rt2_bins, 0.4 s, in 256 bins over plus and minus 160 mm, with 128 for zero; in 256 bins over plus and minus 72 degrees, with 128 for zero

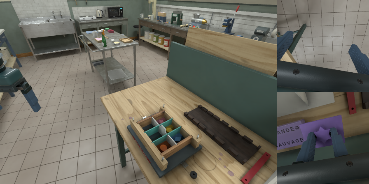R 365 -646 146, -8 15 -99, 88 48 0, 30. L 421 371 316, 1 0 -100, 0 100 0, 110. Base. Head 0 36. Camera 117 0 594, 81 0 -59, 0 -100 0

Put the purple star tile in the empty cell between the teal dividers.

0 127 128 190 128 128 128 255 128 128 128 128 128 128 0 128 128 128 128 128
